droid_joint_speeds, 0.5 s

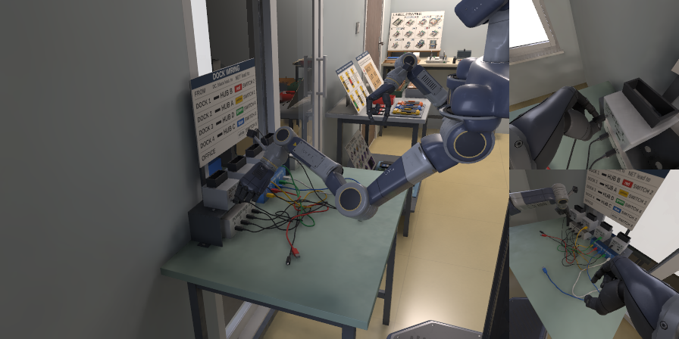R joints 84 63 -49 109 100 -100 3, 363 -300 274, -16 34 -93, 91 42 0, 15, tips 15 26 124, 16 68 125, 7 44 74, -10 41 66, -21 39 60. L joints 9 55 -39 62 -13 -95 116, 684 228 140, 51 -3 -86, -4 -100 1, 0, tips 17 -37 123, 16 -57 125, 7 -45 63, -10 -43 56, -22 -42 51. Torso joints 551. Base. Camera 113 1240 714, 42 -83 -38, -90 -43 -6

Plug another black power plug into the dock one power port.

[0.00, 0.00, 0.00, 0.00, 0.00, 0.00, 0.00, 0.84, 0.000, 0.000, 0.000, 0.000, 0.000, 0.000, 0.000, 0.000, 0.000, 0.000, 0.000, 0.000, 0.000, 0.000, 0.000, -0.04, 0.04, 0.01, -0.08, 0.00, 0.00, 0.03, 0.99, 0.006, -0.044, -0.032, 0.010, 0.044, -0.034, 0.000, 0.000, 0.000, 0.000, 0.000, 0.000, 0.000, 0.000, 0.000, 0.000, 0.000, 0.000, 0.000]
